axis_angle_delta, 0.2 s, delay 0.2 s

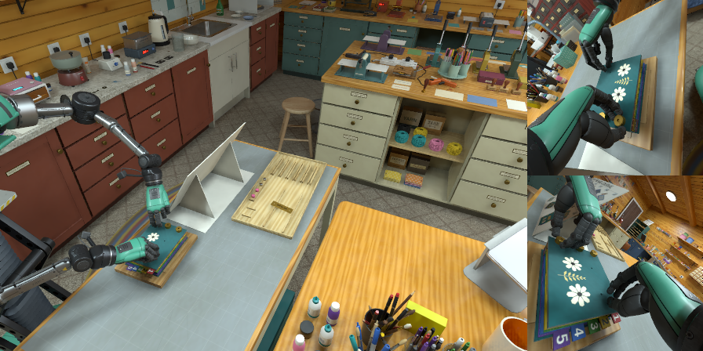R 517 75 82, 32 28 -91, 66 62 42, 2, tips 15 39 124, 23 56 126, 6 56 126, -10 40 66, -21 39 60. L 470 237 80, 1 2 -100, -42 91 2, 18, tips 16 -28 124, 25 -62 126, 7 -61 126, -10 -41 57, -22 -41 52. Base. Camera 988 -568 977, -12 78 -61, 99 17 1

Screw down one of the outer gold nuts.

right position: 0.0 -0.1 -0.9; rotation: -0.79 0.61 -0.09 0.6; gripper: 1.7; thumb: -0.2 -1.4 0.3; index: 0.0 -0.1 0.0; middle: 0.0 -0.1 0.0; ring: 0.0 0.0 0.0; little: 0.0 0.0 0.0
left position: 0.1 -0.1 0.0; rotation: -0.02 -0.01 1.00 32.7; gripper: 2.9; thumb: -0.1 0.3 0.0; index: -0.1 -0.8 -0.1; middle: 0.0 -0.8 -0.1; ring: 0.0 0.0 0.3; little: 0.1 0.2 0.4
base: 0.0 0.0 0.0
